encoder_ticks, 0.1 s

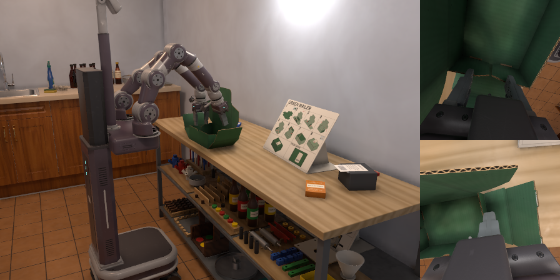R joints -4 18 15 103 0 22 5, 516 -158 143, 37 2 -93, -1 -100 -3, 0. L joints -10 41 0 93 0 45 -77, 507 107 90, 1 0 -100, -100 -4 -1, 61. Torso joints 635. Base. Camera -478 -1796 602, 46 84 -28, 88 -48 -1
2004,2251,2224,3224,2048,2294,2102,0,1930,2512,2049,3108,2045,2564,1170,61,635,0,0,2048

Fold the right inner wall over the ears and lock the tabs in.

2119,2215,2226,3229,2294,2338,1802,11,1928,2516,2056,3113,2041,2542,1177,61,634,0,0,2048
